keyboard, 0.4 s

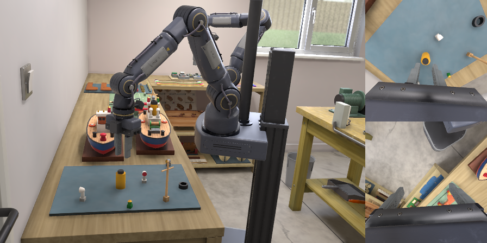R 116 238 2000, 0 100 -1, -57 -1 -82, 110. L -167 432 1074, 0 100 0, 83 0 -55, 29. Base. Camera 563, 2 28 96, 100 -6 0

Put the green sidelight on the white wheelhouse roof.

L> d26 f34 s79 q10
